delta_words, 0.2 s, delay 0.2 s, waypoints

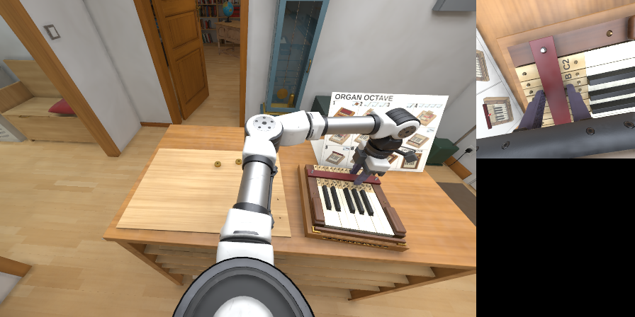R 420 484 385, -1 100 0, -15 0 -99, 36. Base. Camera 1459, 0 71 70, 100 0 0

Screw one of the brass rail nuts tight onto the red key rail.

R up 16 cw 1 B499500500
